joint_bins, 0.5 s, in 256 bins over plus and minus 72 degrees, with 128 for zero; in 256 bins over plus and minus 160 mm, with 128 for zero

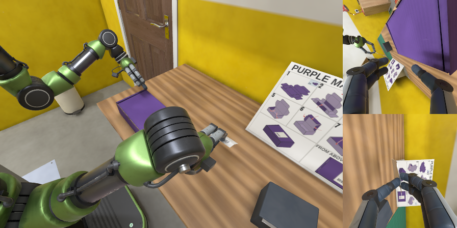R joints 27 -12 135 13 -103 -28, 493 -322 1013, 88 10 -47, 46 5 88, 0, tips 0 -6 144, 12 7 146, -12 7 146. L joints 8 2 110 29 -94 -107, 507 97 965, 3 -91 -42, 44 39 -81, 49, tips 0 34 146, 12 -32 146, -12 -33 147. Torso joints 661. Base. Camera 247 -448 1371, 42 56 -71, 78 -63 -3

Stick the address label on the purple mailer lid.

75 123 133 106 132 178 0 128 127 128 128 127 128 128 128 128 129 132 125 122 109 156 101 128 128 128 128 128 128 128 128 128 128 128 128 128
